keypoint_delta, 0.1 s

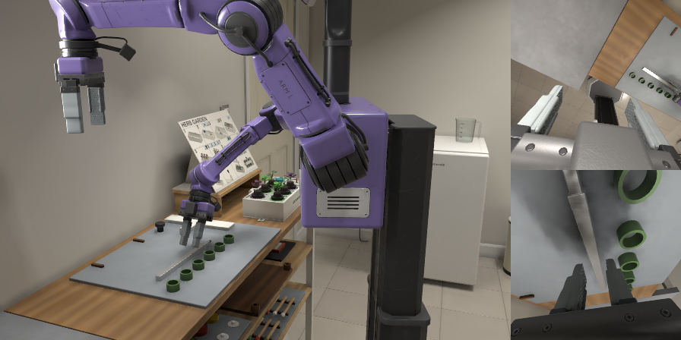R -204 552 1327, -20 87 -46, 91 -1 -41, 31. L -326 129 912, 0 100 0, 7 0 100, 94. Base. Camera 613, 0 24 97, 100 1 0

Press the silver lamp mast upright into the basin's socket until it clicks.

R500512500 L500500500 B500500500
